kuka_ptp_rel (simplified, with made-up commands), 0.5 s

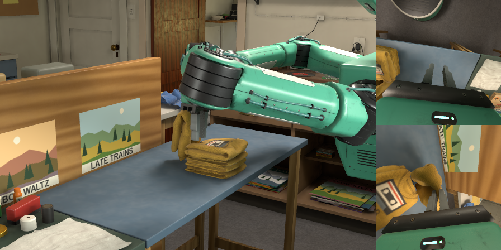R joints 99 19 -93 100 -124 82 -6, 675 1 199, 67 0 -75, 75 0 67, 7. L joints 123 60 -111 122 106 -89 57, 471 287 205, 1 1 -100, 2 100 1, 24. Torso joints 494. Base. Camera -235 1415 579, 53 -81 -25, -83 -55 1

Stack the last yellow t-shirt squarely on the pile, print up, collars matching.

R: PTP_REL {A1 -0.61, A2 0.66, A3 -1.50, A4 6.77, A5 -4.56, A6 2.44, A7 6.04}
